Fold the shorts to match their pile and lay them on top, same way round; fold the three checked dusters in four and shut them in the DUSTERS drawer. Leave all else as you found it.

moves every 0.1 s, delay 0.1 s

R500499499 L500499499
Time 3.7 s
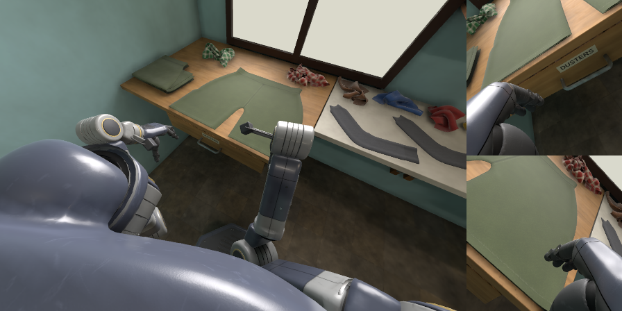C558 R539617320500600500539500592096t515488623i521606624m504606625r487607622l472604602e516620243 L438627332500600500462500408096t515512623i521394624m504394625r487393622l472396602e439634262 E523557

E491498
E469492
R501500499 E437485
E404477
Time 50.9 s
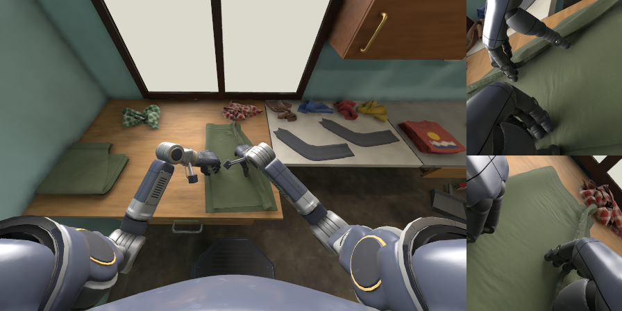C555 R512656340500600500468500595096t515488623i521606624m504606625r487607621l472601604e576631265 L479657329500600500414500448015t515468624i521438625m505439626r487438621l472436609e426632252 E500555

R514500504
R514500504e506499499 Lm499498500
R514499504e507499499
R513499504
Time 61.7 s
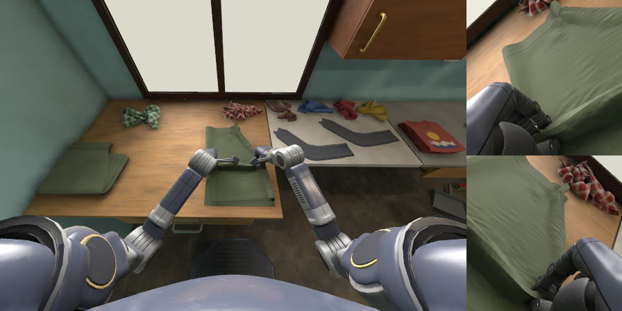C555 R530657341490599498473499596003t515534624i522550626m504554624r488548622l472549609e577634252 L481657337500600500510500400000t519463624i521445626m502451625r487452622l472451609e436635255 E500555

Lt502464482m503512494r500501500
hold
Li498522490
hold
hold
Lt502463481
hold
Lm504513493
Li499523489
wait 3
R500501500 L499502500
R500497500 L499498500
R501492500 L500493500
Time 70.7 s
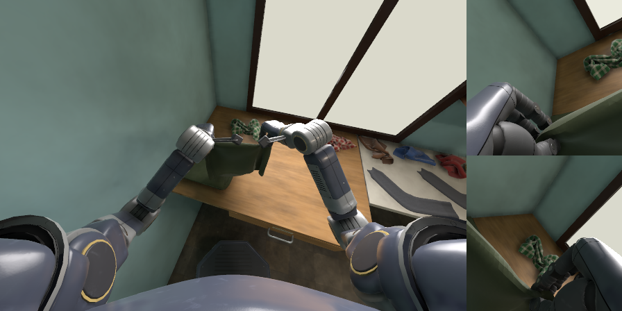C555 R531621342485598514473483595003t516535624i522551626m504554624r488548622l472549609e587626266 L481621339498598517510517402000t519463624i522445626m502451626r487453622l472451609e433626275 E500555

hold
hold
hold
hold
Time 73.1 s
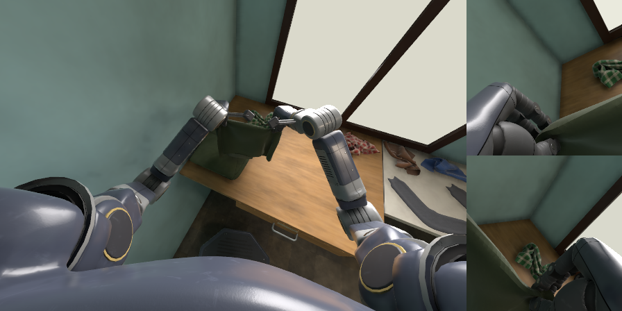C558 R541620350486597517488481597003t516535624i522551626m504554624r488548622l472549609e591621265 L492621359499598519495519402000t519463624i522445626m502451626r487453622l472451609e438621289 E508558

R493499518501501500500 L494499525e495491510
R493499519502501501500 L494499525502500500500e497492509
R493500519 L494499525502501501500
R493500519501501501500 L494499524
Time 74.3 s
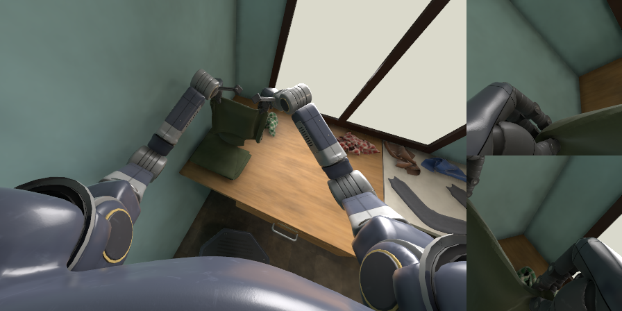C558 R532621378484596522492477597002t516535624i522552626m504554624r488548622l472549609e585610282 L485621394497597524492523403000t519463624i522445626m502451626r487453622l472451609e437609302 E508558

R494499519501501501500 L495499524502500500500
R494499519502501501500 L494499524502500500500
R494499517t504536482 L495498524502501501500
R495499514 L496498519
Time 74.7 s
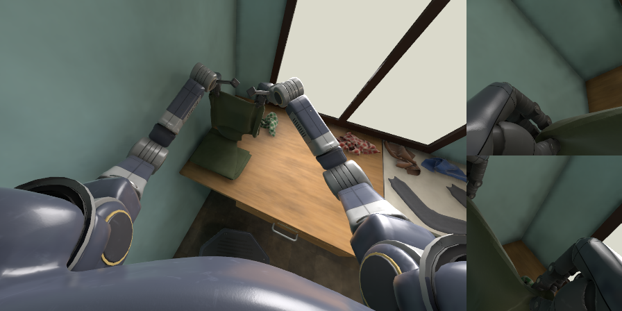C559 R529621387483596523493475597002t516535624i522552626m504554624r488547622l472549609e581606288 L483621406497597525490525404000t519463624i522445626m502451626r487453622l472451609e439604306 E508558

R497499510501501501500 L497499512
R499499503 L498498505
R500498499501500500500 L499498500
hold
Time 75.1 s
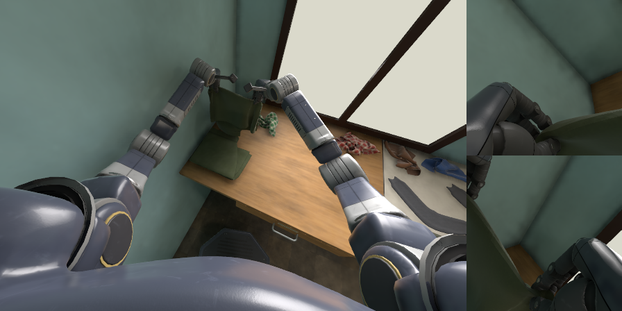C559 R527621392482595524494474597002t516535624i522552626m504554624r488547622l472549609e579603290 L481621412496597526489525404000t519463624i522445626m502451626r487453622l472451609e440600309 E508558

hold
hold
hold
hold
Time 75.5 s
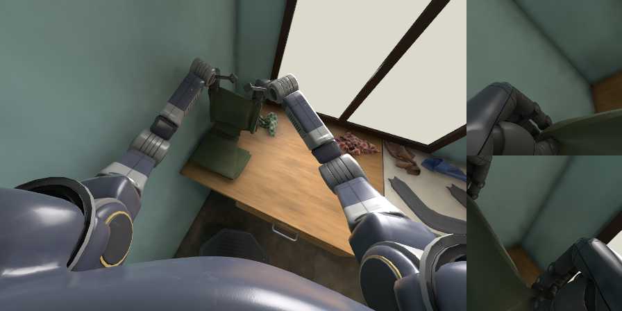C559 R527621392483595525494474596002t516536624i522552626m504554624r488547622l472549609e579604291 L481621412496596526489526404000t519463624i522445626m502451626r487453622l472451609e440600309 E508558

hold
hold
hold
hold
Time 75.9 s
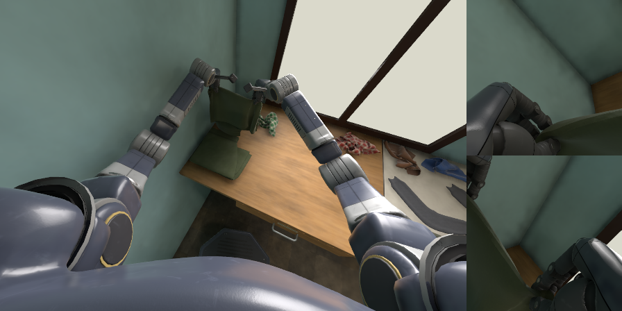C559 R527621392483595525494474596002t516536624i522552626m504554624r488547622l472549609e579604291 L481621412496596526489526404000t519463624i522445626m502451626r487453622l472451609e440600309 E508558

hold
hold
hold
hold
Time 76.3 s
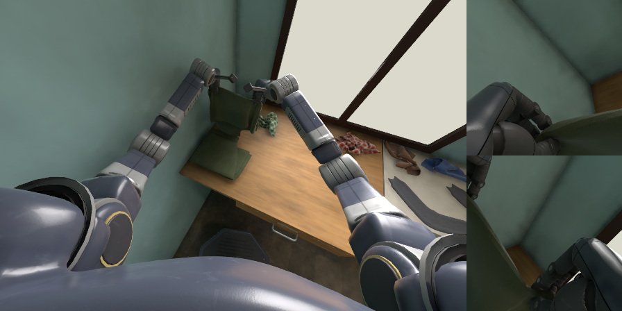C559 R527621392483595525494474596002t516536624i522552626m504554624r488547622l472549609e579604291 L481621412496596526489526404000t519463624i522445626m502451626r487453622l472451609e440600309 E508558

hold
hold
hold
hold
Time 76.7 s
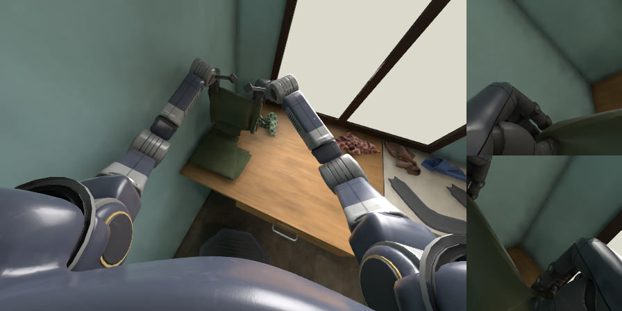C559 R527621392483595525494474596002t516536624i522552626m504554624r488547622l472549609e579604291 L481621412496596526489526404000t519463624i522445626m502451626r487453622l472451609e440600309 E508558

hold
hold
hold
hold
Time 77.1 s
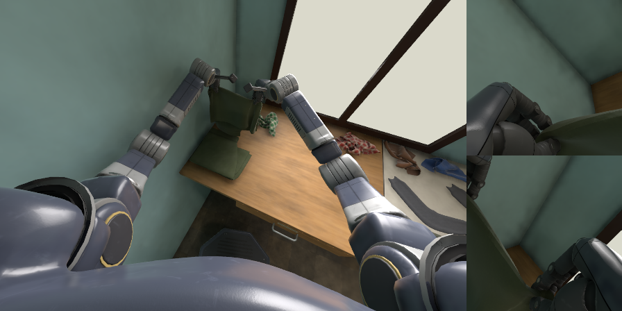C559 R527621392483595525494474596002t516536624i522552626m504554624r488547622l472549609e579604291 L481621412496596526489526404000t519463624i522445626m502451626r487453622l472451609e440600309 E508558

hold
hold
hold
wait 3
L500498499e509503499
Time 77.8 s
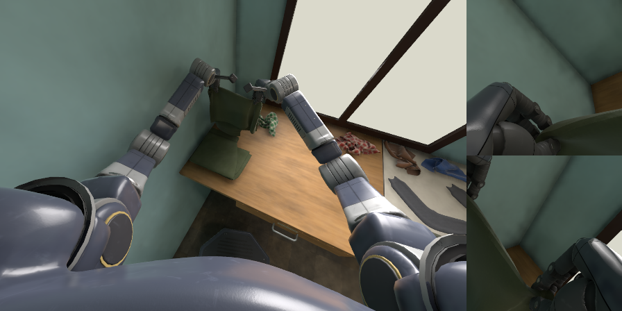C559 R527621392483595525494474596002t516536624i522552626m504554624r488547622l472549609e579604291 L481621412496596526489526404000t519463624i522445626m502451626r487453622l472451609e440600309 E508558

Le515507497
Le517508497
Le517508497
Le517507497
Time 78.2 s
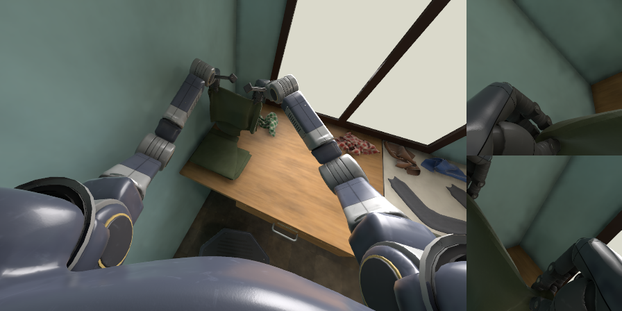C559 R527621392483595525494474596002t516536624i522552626m504554624r488547622l472549609e579604291 L481621412496596526489526404000t519463624i522445626m502451626r487453622l472451609e445604307 E508558

L500499499
hold
hold
hold
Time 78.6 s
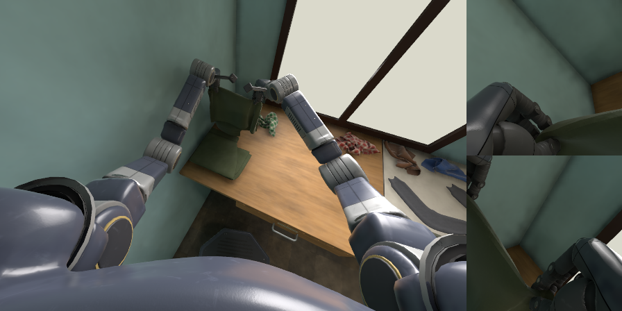C559 R527621392483595525494474596002t516536624i522552626m504554624r488547622l472549609e579604291 L481621412496596526489526404000t519463624i522445626m502451626r487453622l472451609e449606306 E508558

hold
hold
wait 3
R501503500501500500500 L500502500501500500500
R502507501 L501507501502500500500
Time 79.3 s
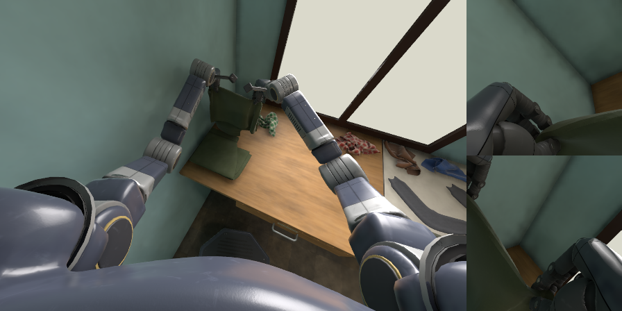C559 R527621392483595525494474596002t516536624i522552626m504554624r488547622l472549609e579604291 L481621412496596526489526404000t519463624i522445626m502451626r487453622l472451609e449606306 E508558

R502511502502500500500 L502512502503500500500
R502514501503500500500 L502513501503500500500
R499515495504499500500 L499514495503500500500
R497513489504500500500 L496514489504500499500
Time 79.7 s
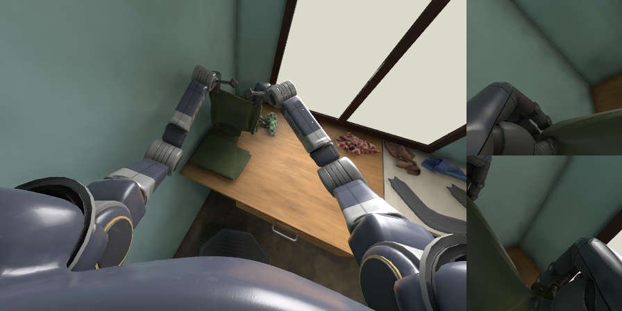C559 R527626393483595527494471596002t516536624i522552626m504554624r488547622l472549609e578606289 L482626414496596529489529405000t519463624i522445626m502451626r487453622l472451609e449608305 E508558

R495512486503500501500 L494513487504499499500
R494513486503500501500 L494512487503499500500
R495514487503500500500e501510489 L494513487503500500500
R495514487503500500500 L495514487503500500500
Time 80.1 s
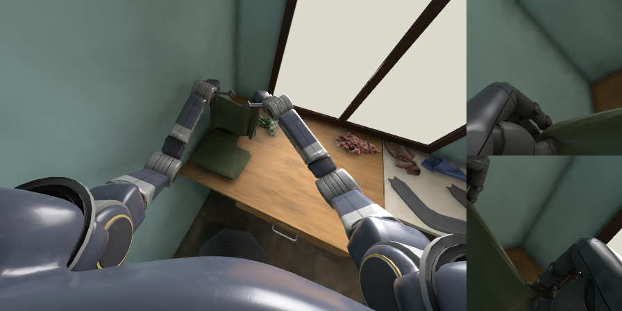C558 R525632389482593532494466594002t516536624i522552626m504554624r488547622l472549609e578613283 L480633410497594534490534406000t519463624i522445626m502451626r487453622l472451609e448615298 E508558

R495513487503500500500 L495513487503500500500
R495513487502500500500 L494513487503500500500
R495513487503499500500 L494513487503500500500
R495514487503499500500 L495514487503500499500
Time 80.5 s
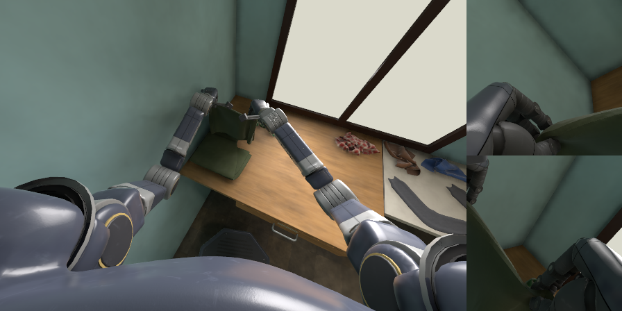C558 R523639384482592536494462592002t516536624i522552626m504554624r488547622l472549609e578618277 L478639404497592538490538408000t519463624i522445626m502451626r487453622l472451609e446622290 E508558

R495513487503500500500 L495514487
R495513486503500500500 L495513487502500500500
R495512486503500501500 L494512487503500500500
R494511485 L494511486503500500500
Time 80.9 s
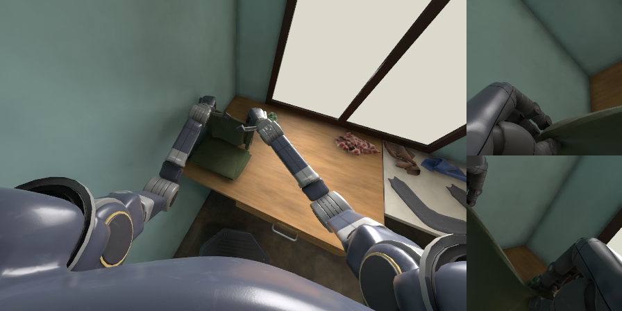C558 R521645379482590540494458591002t516536624i522552626m504554624r488547622l472549609e576624270 L475646399498591542490541409000t519462624i522445626m502451626r487453622l472451609e445627282 E508558

R494511485502500500500 L494510485503500500500
R494511485503500500500 L493511485503499500500i497524489
R494511485503500500500 L493511485503499500500
R494511484503500500500 L494510485503500500500
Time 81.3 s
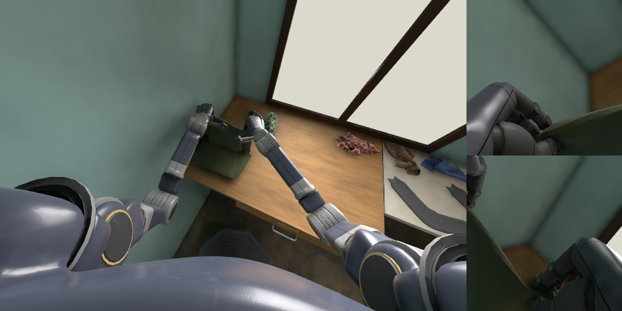C558 R518651373481588544494455589002t516536624i522552626m504554624r488547622l472549609e573629262 L473651393498589546490545411000t519462624i522444626m502451626r487453622l472451609e445631273 E508558

R494510484 L494510485t501463481
R494510485502500500500 L494510486502500500500
R495509488502500500500 L495508488503500499500
R496506491502499500500 L496506491
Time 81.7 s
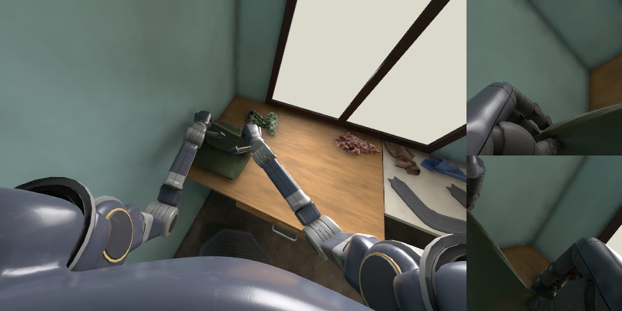C558 R516656367482586547494451587002t516536624i522552626m504554624r488547622l472549609e569633254 L470656387498587549490548413000t519462624i522444627m502451626r487453622l472451609e446634265 E508558

R498502495 L498502495
Li497525488
hold
hold
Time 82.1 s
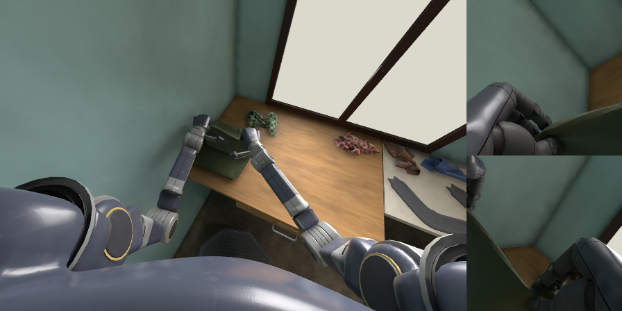C558 R514658365481586548494450586002t516536624i522552626m504554624r488547622l472549609e568634251 L469657385499586550491550414000t519462624i522444627m502451626r487453622l472451609e447635262 E508558

hold
hold
R501499498
R502499498 L501499499
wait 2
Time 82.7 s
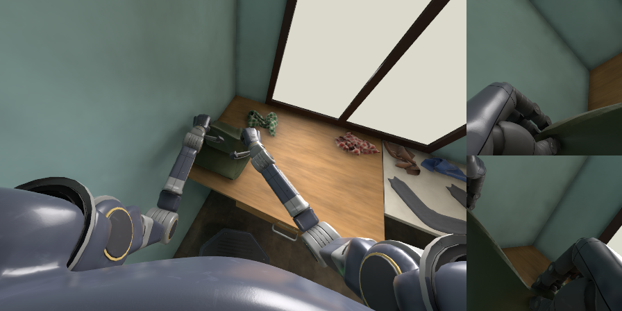C558 R515658365481586548494450586002t517536624i522553626m504554624r488547622l472549609e568634251 L469657385499587550491550414000t519462624i521444627m502451626r487453622l472451609e447635262 E508558

hold
hold
R499501495 L498501495
R497503491501500500500 L496503491501500500500
R495505487502500501500 L494505487502500500500
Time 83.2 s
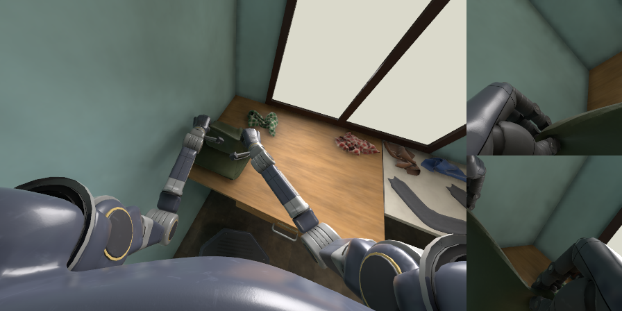C558 R514658363481586548494450586002t517536624i522553626m504554624r488547622l472549609e568634250 L469658384499586550491550414000t519462624i521444627m502451626r487453622l472451609e447635261 E508558

R493507484502500501500 L493507484503500500500
R492508482502500500500 L493507482503499500500
R493508482503500500500 L492508482502499500500
R493509483503500500500 L492508483502500500500
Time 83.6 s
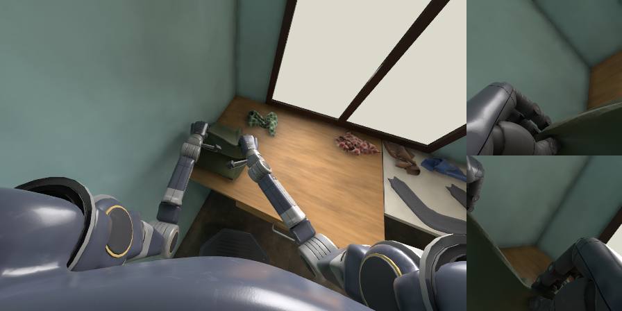C558 R511662357481584551494447585002t516536624i522553626m504554624r488547622l472549609e565636243 L466661377499585553491553416000t519462624i521444627m502451626r487453622l472451609e449636253 E508558

R493509483502500500500 L492508484503500500500
R493508483502500500500 L492508483
R492508483502500500500 L492508483502500500500
R493509483502500500500 L493509483503500500500
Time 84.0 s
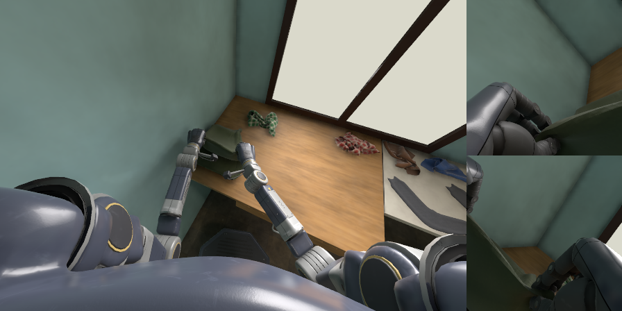C558 R508666350481582554494444583002t517536624i522553626m504554624r488547622l472549609e562636235 L463665370499583556491556417000t519462624i521444627m502451626r487453622l472451609e452637244 E508558

R494510483503500501500 L493510484
R494511484 L493511484502500500500
R494512485502500500500 L494511485503500500500
R495509488502500500500 L495510488502500500500
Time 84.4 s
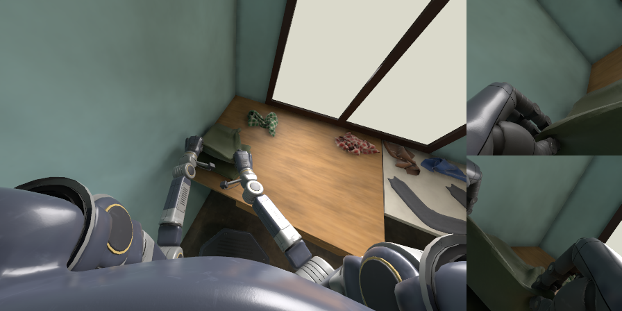C558 R505670344480580557495441581002t517536624i522553626m504554624r488547622l472549609e560636229 L460670364500581559491559420000t519462624i521444627m502451626r487453622l472451609e455636237 E508558

R496507491502500500500 L495507491
R497506492 L496506492501500500500
R497505492501500500500 L496506492
R497505492 L495507491e494499495
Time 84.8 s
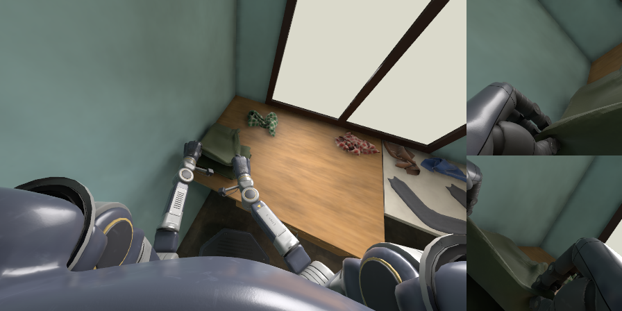C558 R504674340481579559495439579002t516536624i522553626m504554624r488547622l472549609e559636226 L459673360500580560491560420000t519462624i521444627m502451626r487453622l472451609e453635233 E508558

R497505493501499500500 L496507492502500500500e502499495
R498505493 L496506492e507499495
R498505493501500500500 L495506492503499500500e509499495
R497506492 L495506491e510498494
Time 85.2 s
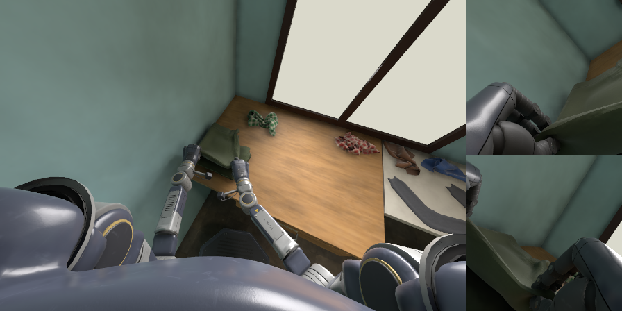C558 R502676337480578560494439579002t517536624i522553626m504554624r488547622l472549609e559636224 L457676358500579561491561421000t519462624i521444627m502451626r487453622l472451609e453635231 E508558

R495508488502500501500 L495508488502500500500
R494509486503500501500 L495509487502500500500
R496508489 L495507489502500500500
R497505493501500500500 L497505492502500500500
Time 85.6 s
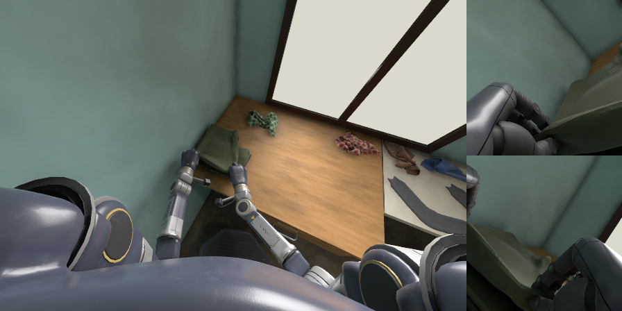C558 R500680333480576562495436577002t517536624i522553626m504554624r488547622l472549609e559636223 L455680353500577564492563423000t519462624i521444627m502451626r487453622l472451609e457634228 E508558

R499503496
R500500498 L499500499
hold
hold
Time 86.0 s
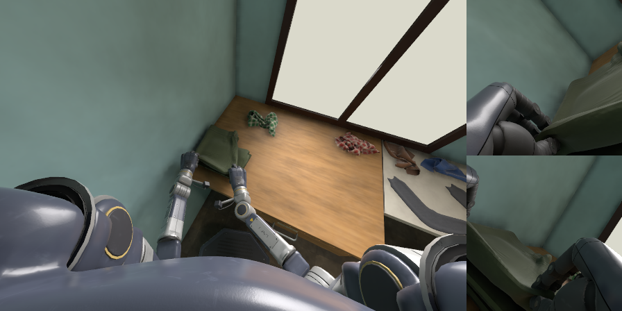C558 R500681331480576562495436576002t517536624i522553626m504554624r488547622l472549609e559636223 L454681352500576565492564424000t519462624i521444627m502450626r487453622l472451609e458634227 E508558

hold
hold
hold
hold
hold
L500499499
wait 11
R500501499501499500500 L500501499501500500500
R500502498502500500500 L500502498502500500500
R500504497503500500500 L499504497503500500500
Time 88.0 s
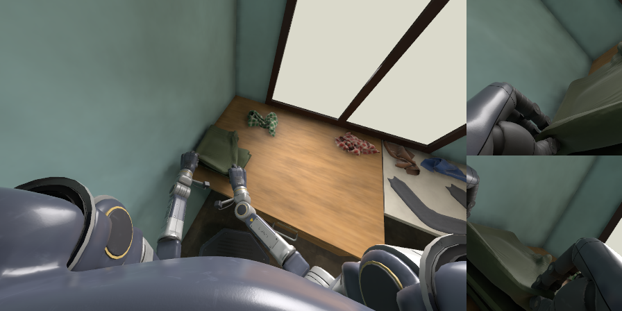C558 R500682332480575563495435576002t517536624i522553626m504554624r488547622l472549609e559636223 L454682352500576565491565424000t519462624i521444627m502450626r487453622l472451609e459634227 E508558

R499505497504500500500 L499506497504500499500
R499506497505500500500 L499506497505499499500
R500505497505500501500 L499505497505499500500
R500504497504499501500 L499504497503500500500
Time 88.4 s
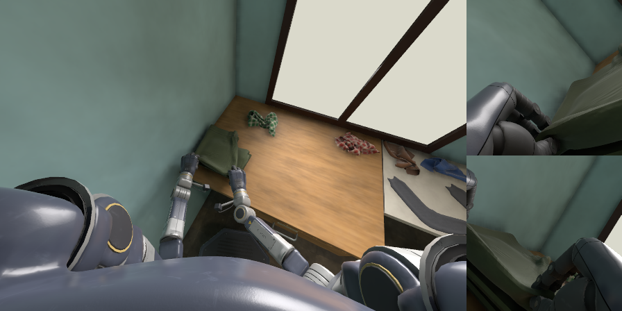C558 R500684331480571567495431572002t517537624i522553626m504554624r488547622l472549609e560636225 L454684351501572569492569428000t519462624i521444627m502450626r487453622l472451609e460634228 E508558

R500503498 L499503498502500500500e505501503
R500502498501500500500
L500501499
hold
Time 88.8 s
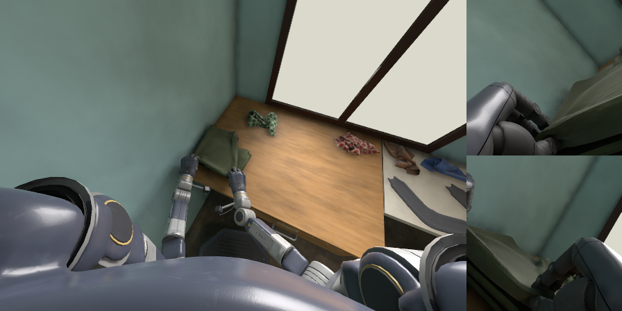C558 R499685330479568570495428569002t517537623i522553627m504554624r488547622l472549609e560636226 L453685351501569572492572431000t519462624i521444627m502450626r487453622l472451609e462634229 E508558

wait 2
Rt503531485i497477489m500493497r500502500l500502500 L500500500t501467484i498522490m503511494r500499500l500499500
Rt500516494i498491496m500501499r499508500l499507501 Lt498484493i499509496m502501497r500492500l499495500
Rt499497500i499508499m500510501r499520502l500514501 Lt496504499i500491500m501487500r499483500l499484501
Rt499489501i499508498m500512501r500515500l500517500 Lt496512500i499488499m503484499r500483500l500482500
Rt498486501i500514498m500512500r501508499 Lt496515501i500488499m502486499r501492499
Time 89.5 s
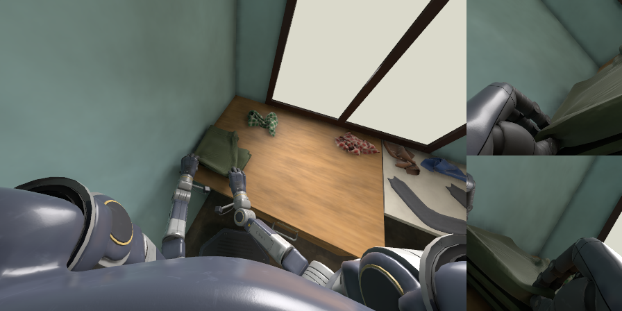C558 R499685330479568570495428569004t516538623i521556627m504558625r487555622l472555610e560636226 L454685351501570572492572431003t519461623i521442627m502446626r487445622l471445610e462634229 E508558

R500499500t499487501m500506500r501505499l501506499 Lt497514501i500493499m502491499r501494500
Rt499496500i500506500m500502500r500504500l500504499 Lt499505500i500499499m501497499l500497500
Ri500500501 Li500501500l500498500
Rt500502500m500499500l500502500 Lm500501500
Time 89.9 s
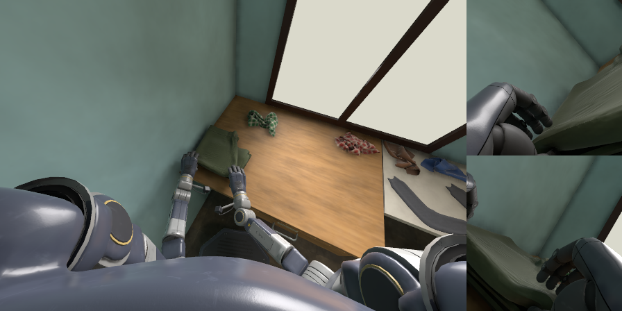C558 R499685330479569570495428569030t515524624i521569625m504568625r488566622l473568609e560636226 L453685351500570572493572431029t514475624i521431625m504432625r488434622l472432609e462634229 E508558

hold
Lt501499501
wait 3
Lt501499500
hold
Lt501499500
hold
Lt501498500
hold
hold
R500500499 L501500500
L502500500t501499499
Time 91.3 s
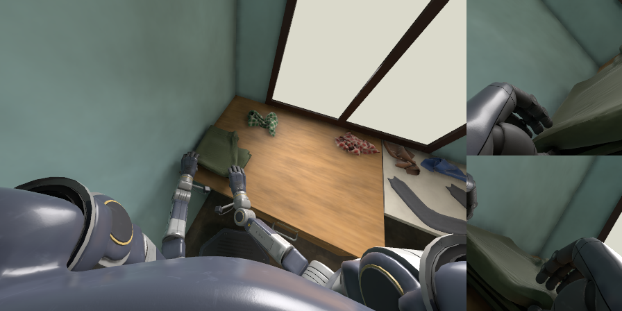C558 R499685330479569570495428569027t515526624i521568626m504568625r488568622l473570609e560636226 L454685351500570572492572431026t515473625i521432625m504432625r487433622l472430609e462634229 E508558

hold
R501500500 Lt502500499
hold
Lt502501500
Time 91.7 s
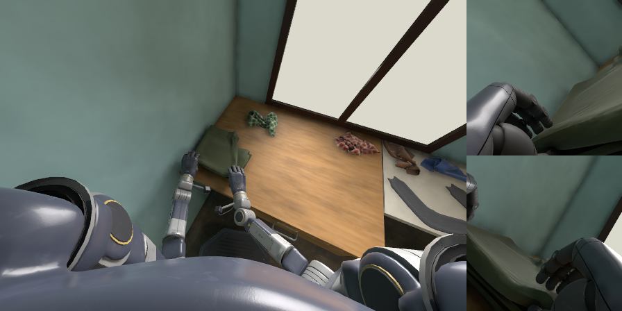C558 R499685330479569570495428569027t515526624i521568626m504568625r488568622l473570609e560636226 L454685351500570572493572431025t515473624i521432625m504432625r487433622l472430609e462634229 E508558

R500499498 L500500499
R500499495 L499499496
R500498492 L499499492t501501501
R499497488 L498497488e509497493
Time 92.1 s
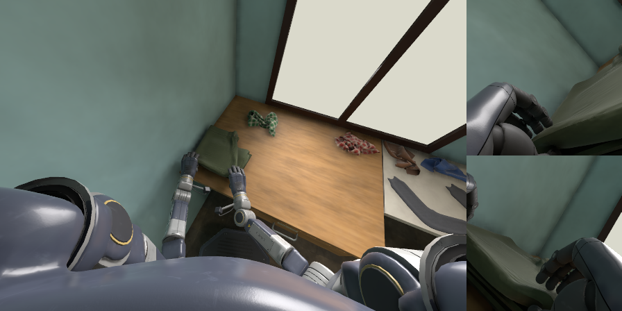C558 R499685329479569570495428569027t515526624i521568626m504568625r488568622l473570609e560636225 L454685350500570572492572431026t516473624i521432625m504432625r487433622l472430609e462634229 E508558

R499497484 L498497485t499500501e511496491
R499497483 L498496484t499500500
R500496483500501500500 L498496483
R503493482498502499500e494494476 L500493484499501500500
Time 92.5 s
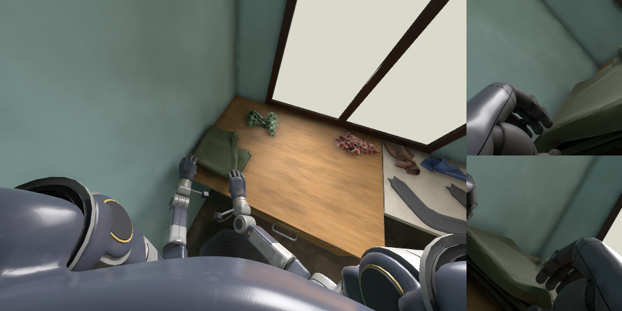C558 R499684323480569570495428569027t515526624i521568626m504568625r488568622l473570609e560635219 L453684344500570572492572431026t515474625i521432626m504432625r487433622l472430609e466632225 E508558

R507489482497502499500e492491469 L503489485497502500500
R510486482496503499500 L506486485495501500500
R512485482495505498500 L507484484494501501500
R513484482494505498500 L508483484494502501500e488491476
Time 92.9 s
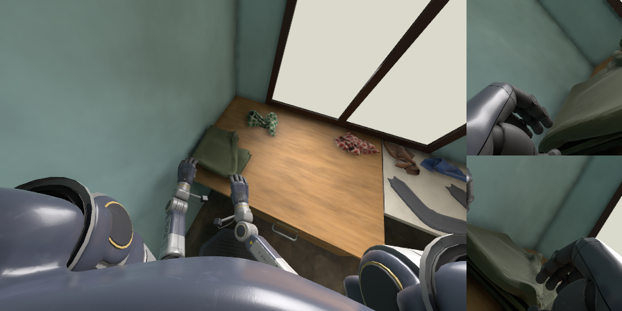C558 R503679315484573567497432573027t515526624i521568626m504568625r488568622l473570609e557632207 L455679337502574568491568427026t515474624i521432625m504432625r487433622l472430609e468629217 E508558

R514483482494505499500 L508484485495502501500e482491477
R513483482494505499500 L507484485495501501500e479490479
R512484483495504498500 L507484486494501501500e474490481
R510488487496503499500 L506487489495501501500e471492486
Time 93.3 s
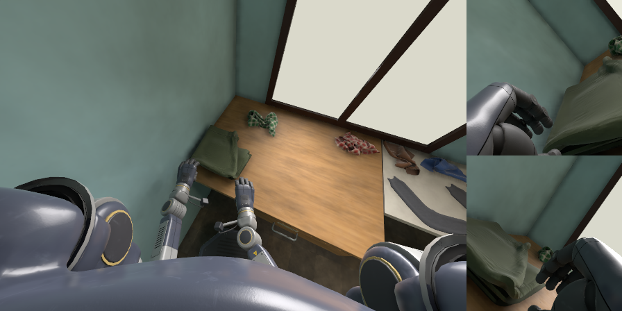C558 R509672307491579560501439580027t515526624i521568626m504568625r488568622l473570609e550624192 L458672330502579561488561421026t515474624i521432625m504432625r487433622l472430609e460625207 E508558

R508492491497503499500 L504491492497501500500
R505495495 L502495496
hold
R500500500
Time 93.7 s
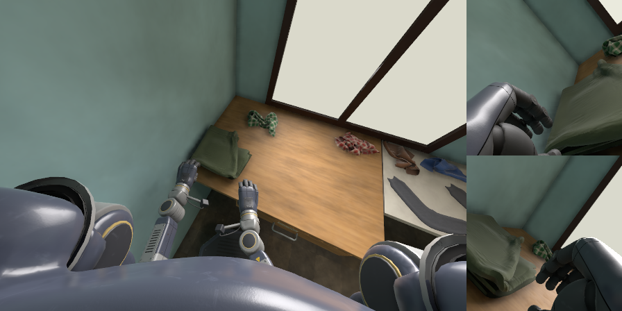C558 R512669304494581558503442582027t515526624i521568626m504568625r488568622l473570609e545618186 L460669327503582558487557419026t515474624i521432625m504432625r487433622l472430609e450622203 E508558

hold
hold
hold
hold
Le508501500
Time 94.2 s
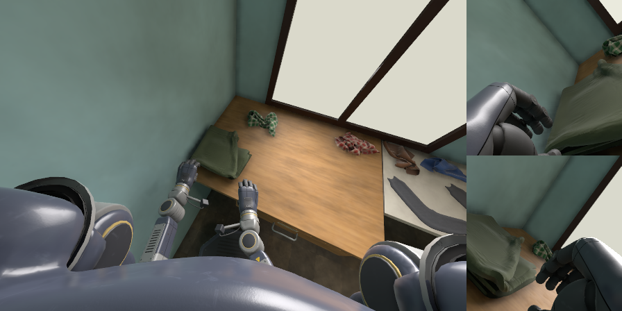C558 R512669304494581558503442582027t515526624i521568626m504568625r488568622l473570609e545618186 L460669327503582558487557419026t515474624i521432625m504432625r487433622l472430609e450622203 E508558

Le513501500
Le514500500
Le516500501
Le519500501
